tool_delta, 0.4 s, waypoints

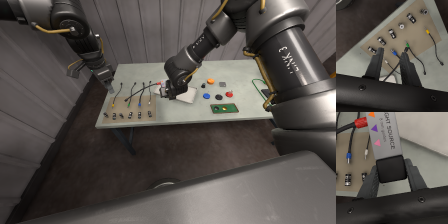R -2 459 491, -18 77 62, 96 0 28, 44. L -269 340 399, -5 100 8, -68 -9 73, 30. Camera 644, 0 79 61, 100 0 0

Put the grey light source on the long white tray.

R536593544478487545490 L500500500500500500500
